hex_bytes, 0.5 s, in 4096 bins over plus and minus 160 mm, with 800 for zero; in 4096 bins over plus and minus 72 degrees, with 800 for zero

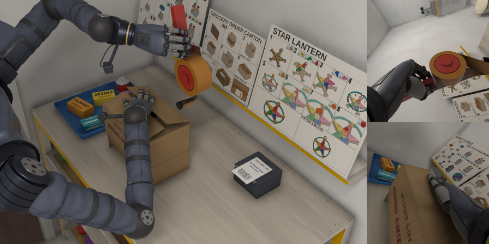R -152 1003 1265, 1 94 35, 0 -35 94, 33, tips 57 103 75, 26 142 99, 4 160 93, -18 148 93, -40 124 84. L 2 636 1118, 81 34 48, -56 18 81, 16, tips 16 -29 124, 23 -60 125, 4 -60 124, -12 -59 122, -27 -58 109. Base. Camera 1993, 0 62 78, 100 0 0

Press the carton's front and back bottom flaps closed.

8DD80D6147757FB7F8B527E78107FA7FF8227BD8087D882E7FF7D3834800800800800800800800800800FD38008008007FA8097F4800800800800800800800800800800800800
